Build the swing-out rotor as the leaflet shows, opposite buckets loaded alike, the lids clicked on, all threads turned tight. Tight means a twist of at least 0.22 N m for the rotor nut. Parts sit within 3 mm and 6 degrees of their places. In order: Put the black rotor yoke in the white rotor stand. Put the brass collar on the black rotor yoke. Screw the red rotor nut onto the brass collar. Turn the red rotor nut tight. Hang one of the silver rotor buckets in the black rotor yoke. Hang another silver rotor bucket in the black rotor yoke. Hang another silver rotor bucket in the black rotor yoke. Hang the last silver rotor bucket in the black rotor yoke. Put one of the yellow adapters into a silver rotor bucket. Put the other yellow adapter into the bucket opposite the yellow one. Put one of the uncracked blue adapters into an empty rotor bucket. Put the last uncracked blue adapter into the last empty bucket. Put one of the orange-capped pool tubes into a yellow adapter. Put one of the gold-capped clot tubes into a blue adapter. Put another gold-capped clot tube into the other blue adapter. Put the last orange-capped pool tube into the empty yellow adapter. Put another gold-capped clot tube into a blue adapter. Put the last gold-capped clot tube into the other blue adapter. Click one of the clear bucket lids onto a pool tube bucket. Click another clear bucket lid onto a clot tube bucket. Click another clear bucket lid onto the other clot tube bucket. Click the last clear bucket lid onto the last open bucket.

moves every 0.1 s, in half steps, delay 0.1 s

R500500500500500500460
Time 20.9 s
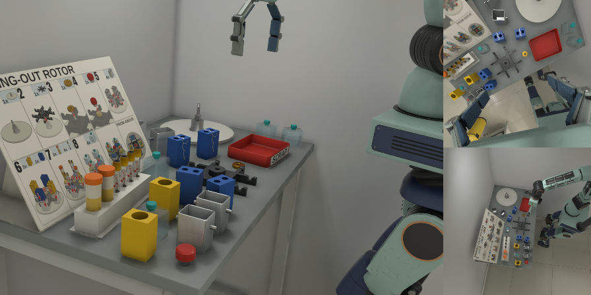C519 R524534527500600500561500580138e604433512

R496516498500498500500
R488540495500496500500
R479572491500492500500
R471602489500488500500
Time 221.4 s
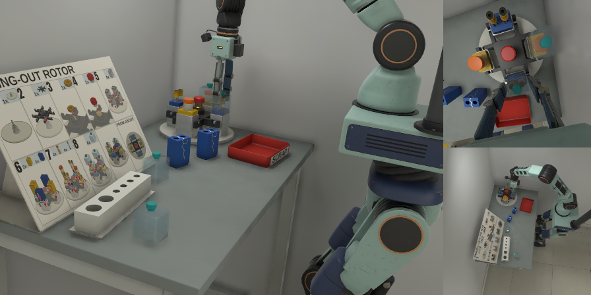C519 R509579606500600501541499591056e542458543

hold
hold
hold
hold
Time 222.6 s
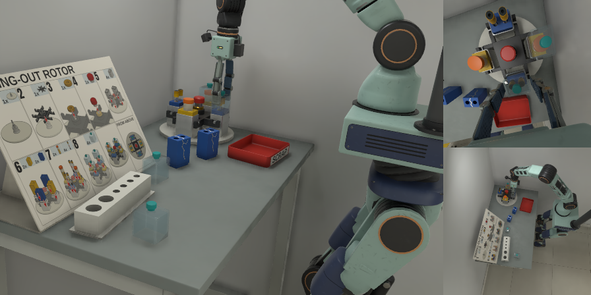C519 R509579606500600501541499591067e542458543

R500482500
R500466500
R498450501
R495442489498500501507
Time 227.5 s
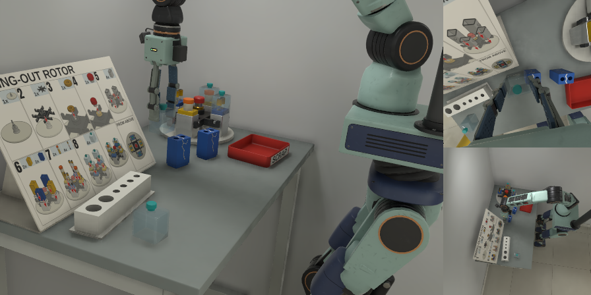C519 R471574539500600500548500588056e538458504

R505474629502496499500
R505474631
R505474629500496500500
R505476629500496500500e486522568
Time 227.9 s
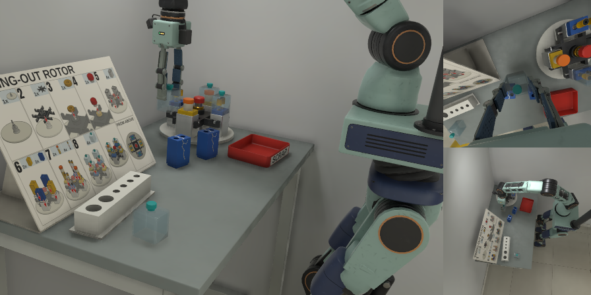C519 R472568567501600500546500589056e536459519

R506476633e486528568
R505474629501496502500e489532574
R505474631
R505478629502496501500
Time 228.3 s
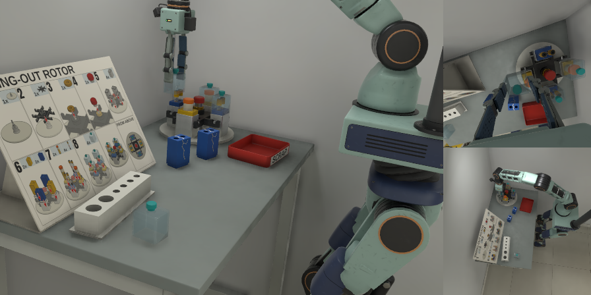C519 R473562596501600499543500590056e533465535

R504488619
R504500596500498500500
R500520560
R499534527
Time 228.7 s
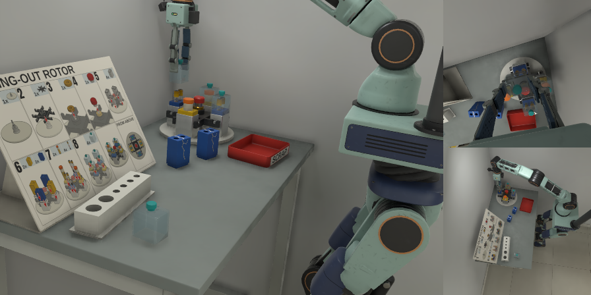C519 R474560620501600499541500591056e531477554

R498522507
R500506500
hold
hold
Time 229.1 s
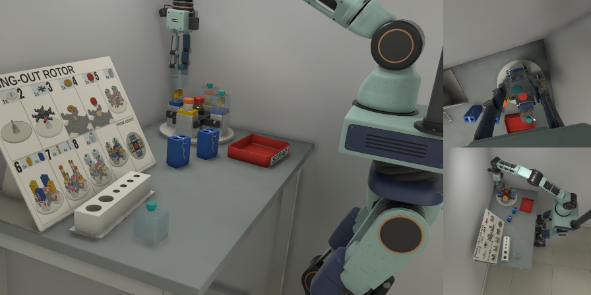C519 R474565622501600500541500591056e531480557

R500520500
R500538500
R500548500
R500548500
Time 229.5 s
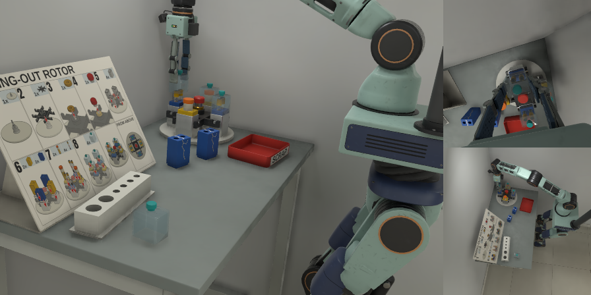C519 R474570622501600500541500591056e530482557

R500540500
R500530500
R500524500
R500522500
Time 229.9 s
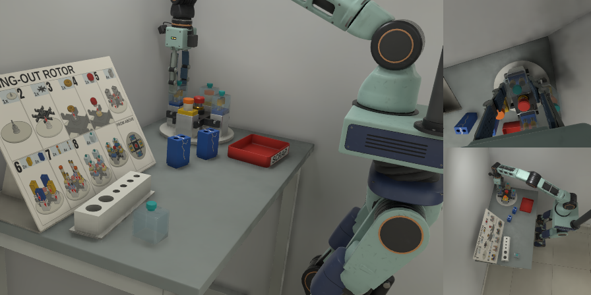C519 R474578622501600500541500591056e529485558

R500518500
R499520498
hold
hold
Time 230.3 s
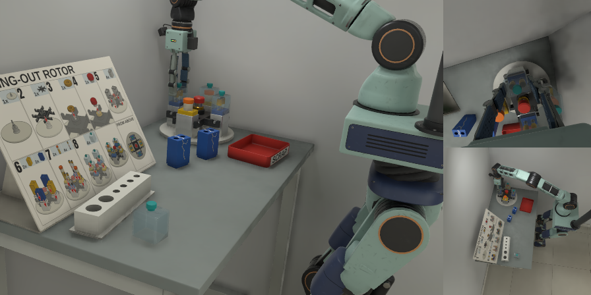C519 R474579622500600501541499591056e529486558

R500510500
R500502500
R500500500
hold
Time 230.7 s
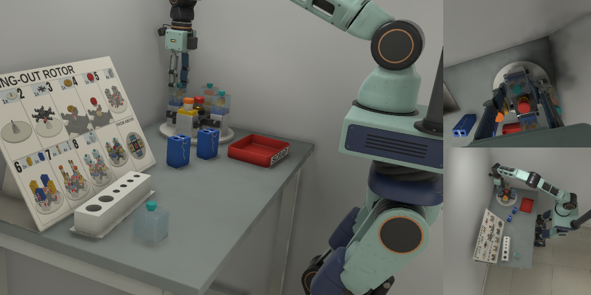C519 R474579622501600500541499591056e529485558

hold
hold
hold
hold
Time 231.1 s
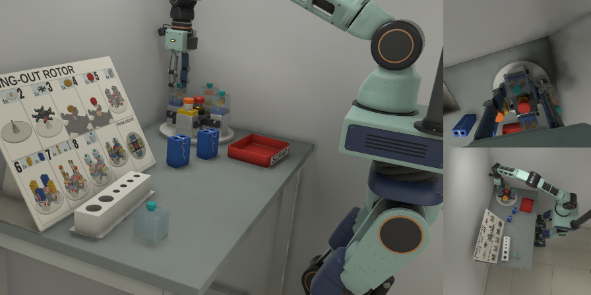C519 R474579622501600500541499591056e529485558

R500500500500500500510
hold
hold
hold
hold
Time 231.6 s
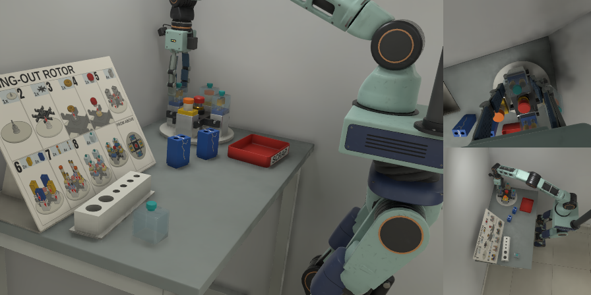C519 R474579622501600500541499591066e529485557

R500490500
R500476500e500492494
R500456500e504484491
R499444496500500500493e508478492
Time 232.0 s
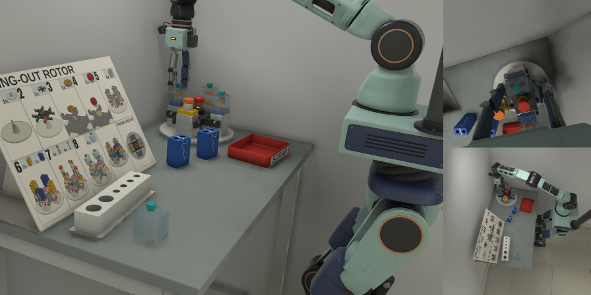C519 R474577622501600500541499591067e529484557

R500442477e509464479
R501450450e509450456
R499468415e509440433
R500490388500502500500e508438417
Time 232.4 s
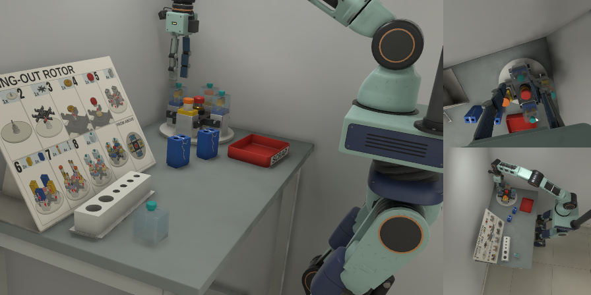C519 R474565617500600500541500591060e531476552

R501506377e510446414
R503512375499504498500
R501514377
R501514377498502499500
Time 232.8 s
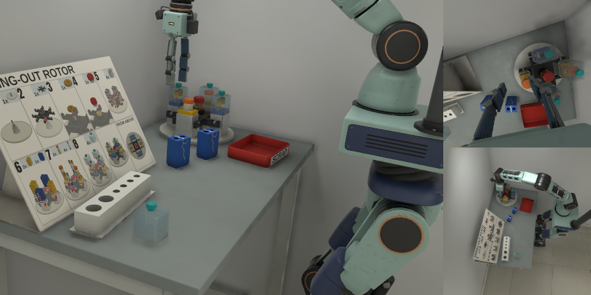C519 R474565591500600501543499590060e533464533

R501516377
R501516375500502500500
R499514376500504500500e516482431
R501514377e515488436
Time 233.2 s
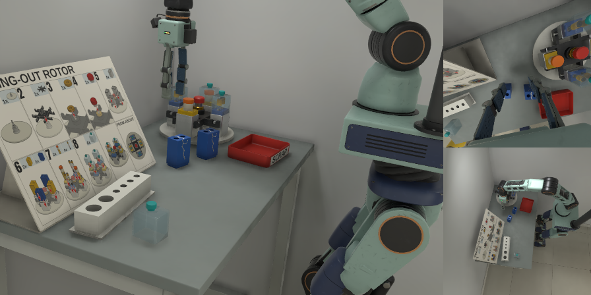C519 R475569563500600501544499590060e538457518

R501514377498502499500e517490441
R501514377e516494444
R501516377500502500500
R501516377500502500500
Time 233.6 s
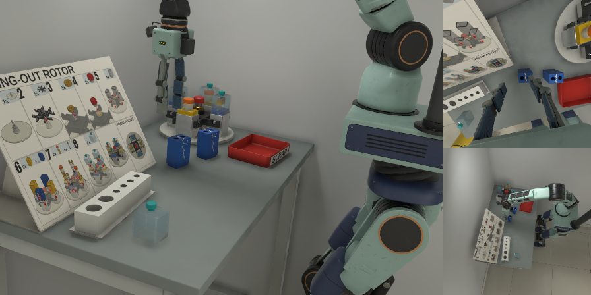C519 R475572536500600500546500589060e542454504

R501514377498502501500
R501514377498502501500
R501516375499502498500
R499516376500502500500e510518439
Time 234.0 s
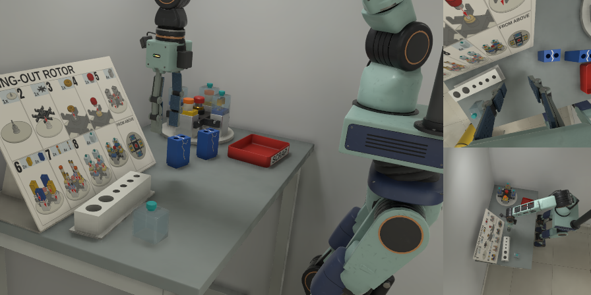C519 R475575509500600500547500588060e546455492

R501516377500502500500
R501514375498502501500
R501514377498502501500
R499516378498504501500
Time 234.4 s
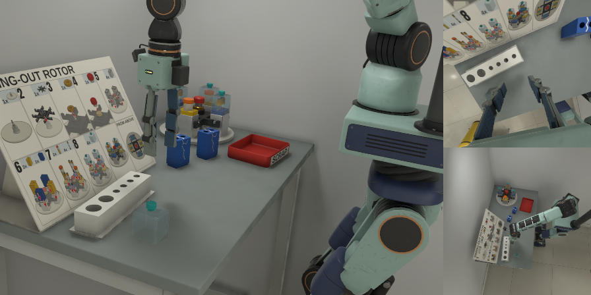C519 R475578481500600501549499587060e548459479

R501520384
R502524396
R500528425e501536460
R500532461e497528474
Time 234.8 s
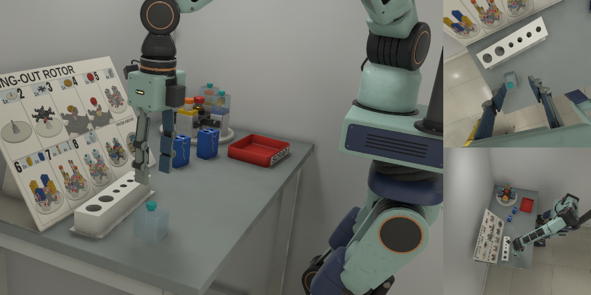C519 R476583456500600501551499586060e549466468

R500522485e495514491
Re498502501
R500500500500502500500
hold
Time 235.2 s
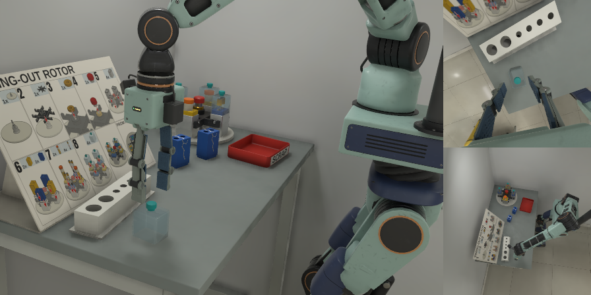C519 R476587450500600500551500586060e549470465

hold
R501518502
R501538504499498502500
R501552502
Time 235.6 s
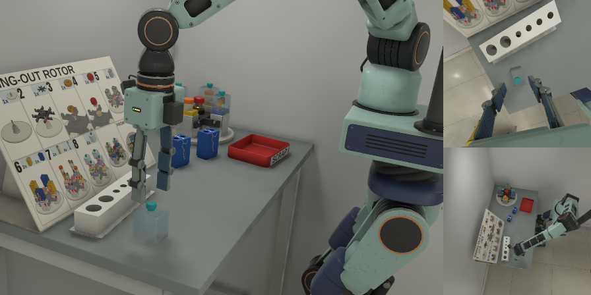C519 R476588450500600500551499586060e548471464

R500550500500500500500
R500540500
R500526500500500500473
R500512500
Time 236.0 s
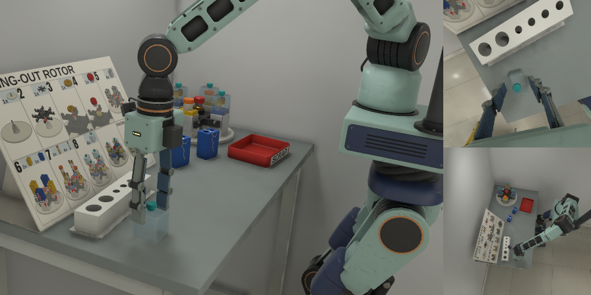C519 R476599450500600500551500586060e545476463

hold
hold
hold
hold
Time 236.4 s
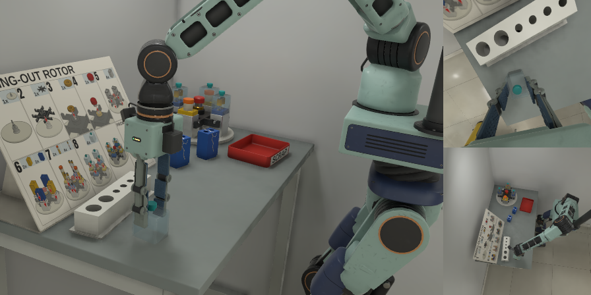C519 R476601450500600500551500586043e545477463

R501498502
R505488511
R509478526
R518472559500498500500
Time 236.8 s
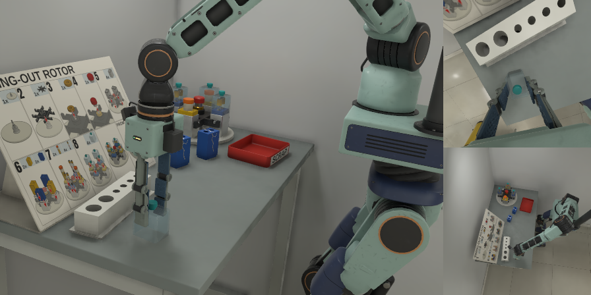C519 R476600451500600500551500586042e545476464

R526470593
R530468608499498498500
R529466614
R528466617501498498500e512454551
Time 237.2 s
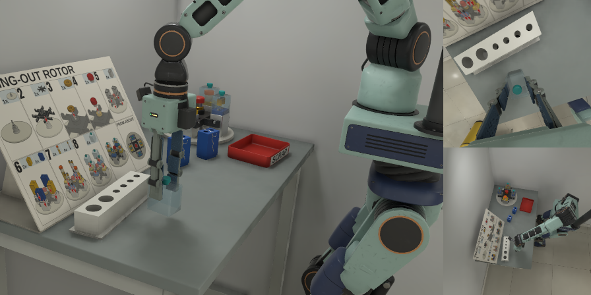C519 R481593469499600500549501587042e547464473

R524466616502496499500
R520466619
R518466619501498498500
R516466618501498498500
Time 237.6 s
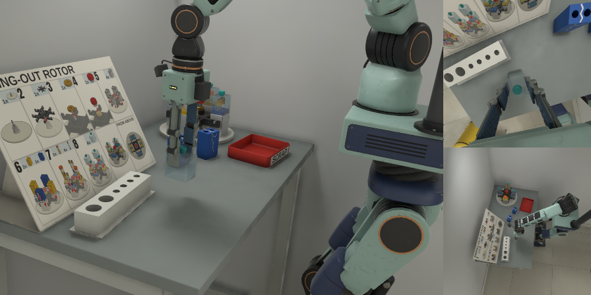C519 R487585495499600500548501588042e550454486

R512468619
R510466620502498499500
R508468618502496499500
R502466620e496492547
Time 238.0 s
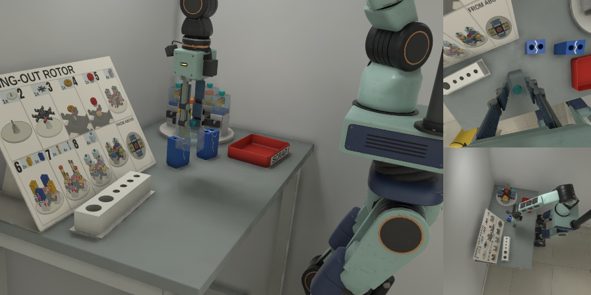C519 R490578522500600500546500589042e551449499

R500466620500498500500e492498546
R498468619500496500500
R494466622
R492466621502498499500
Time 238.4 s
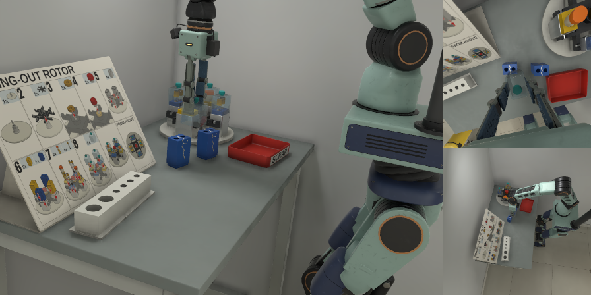C519 R490571548500600500544500590042e549448511

R489468619502498499500
R485470618
R482472617500498500500
R483482611500496500500e469534554
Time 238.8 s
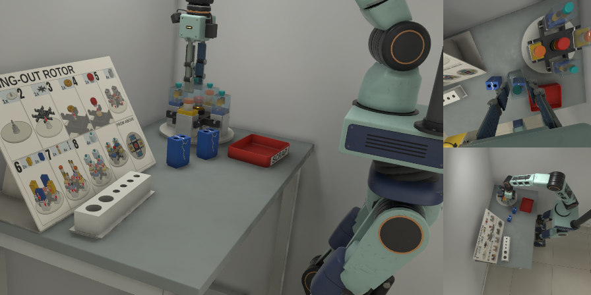C519 R488563575501600500543500590042e545451523

R482496600
R486514570502498501500
R493526533
R496516509
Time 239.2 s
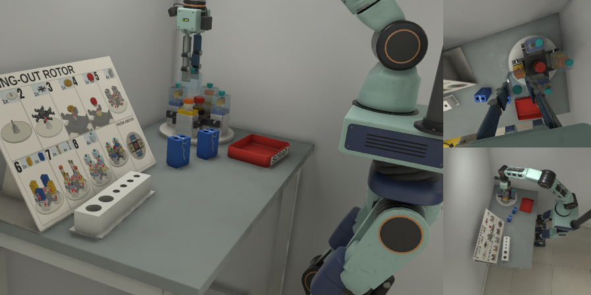C519 R484562596501600499541500591042e538459535

R498504501
hold
hold
R500518500
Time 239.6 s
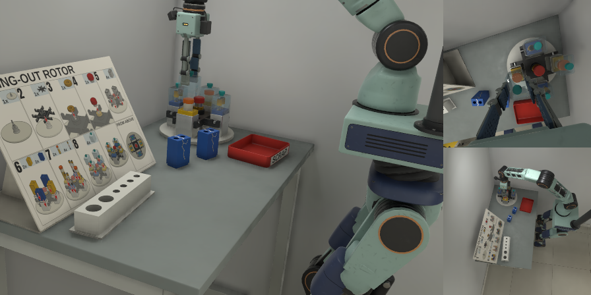C519 R484565597501600500540500591042e537460536

R500538500
R500550500
R502550499
R502540499
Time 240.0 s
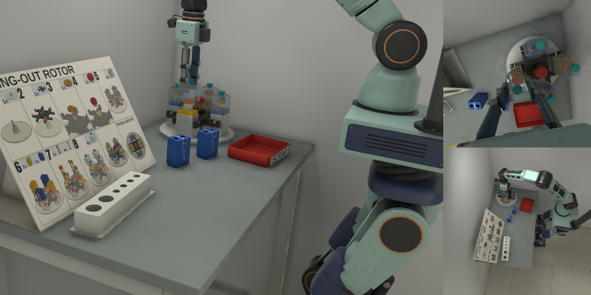C519 R484571597501600500540500591042e535463537

R500530500
R500524500
R500520500
R500518500
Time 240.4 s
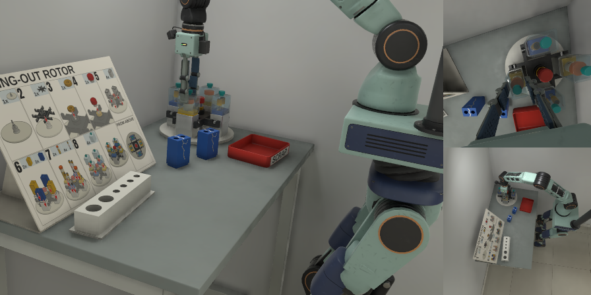C519 R484579597500600500540500591042e533466538

R500520500
R500522500
R500518500
R500510500
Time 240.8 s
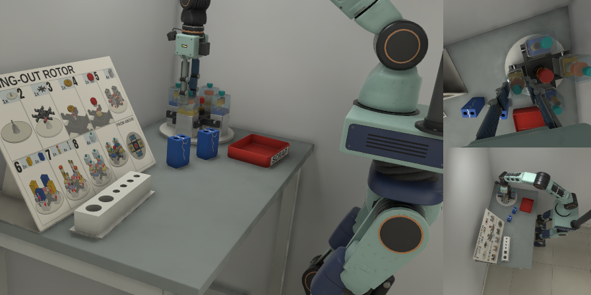C519 R484579597500600500541500591042e533466539

R500502500
R500500500
hold
hold
R500500500500500500510
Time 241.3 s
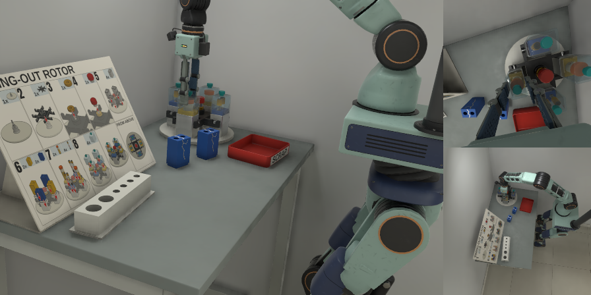C519 R484579597500600500541500591042e533466539

hold
hold
hold
R500490500
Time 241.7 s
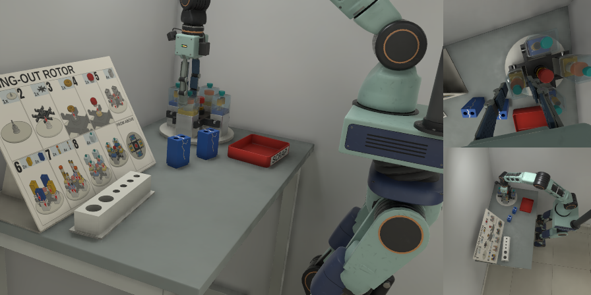C519 R484579597500600500541500591053e533466538

R500474500
R500458500e508486490
R500450500e511484489
R509442493500500500540e521474486
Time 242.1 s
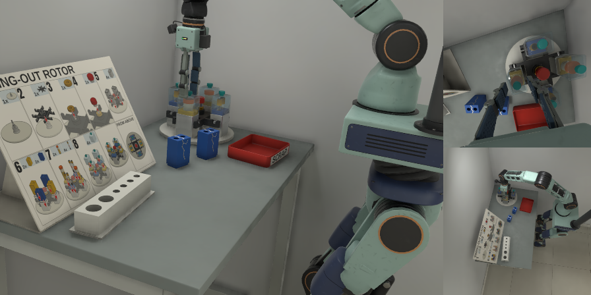C519 R484573597500600500541500591053e534464537

R527434486500500500540e533458478
R543424476500500500540
R550414472499500498540
R547420475499500498540
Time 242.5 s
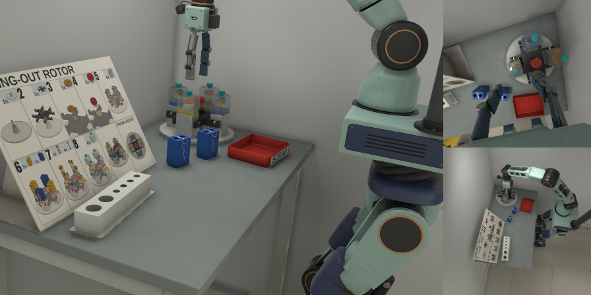C519 R490557593500600501541500591083e542455533

R533444483499500498540
R518470489498500499533
R507490496
hold
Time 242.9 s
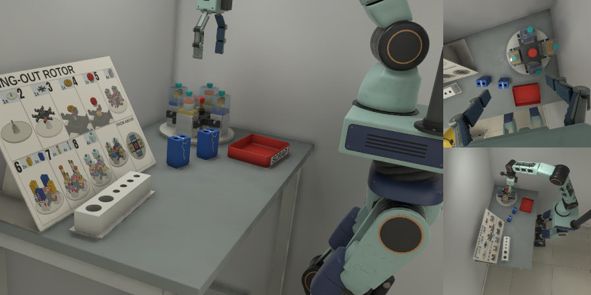C519 R497546590500600500540500591138e552446528

hold
R498500501
hold
hold
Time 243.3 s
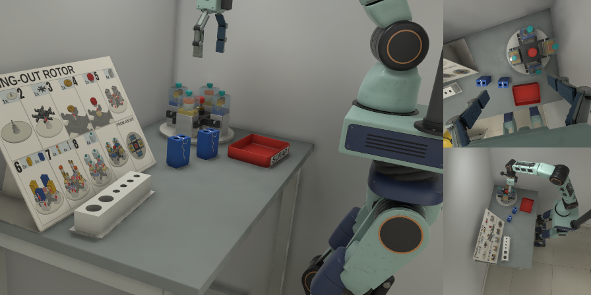C519 R497546590500600500541500591137e552446529

hold
hold
hold
hold
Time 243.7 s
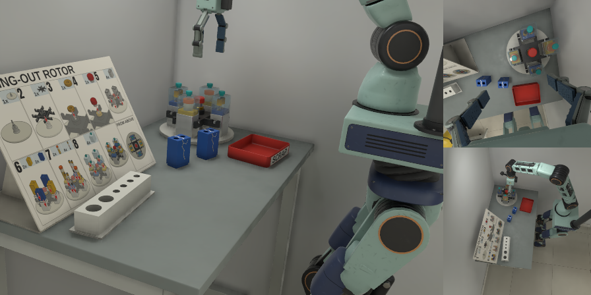C519 R497546590500600500541500591137e552446529

hold
hold
hold
hold
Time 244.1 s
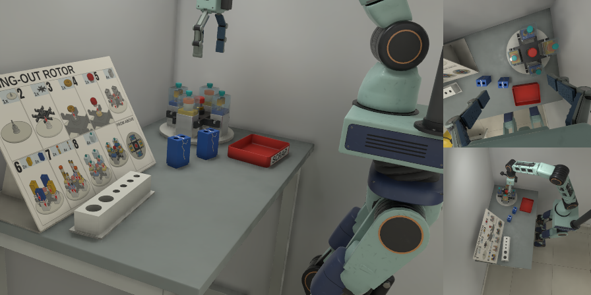C519 R497546590500600500541500591137e552446529

done
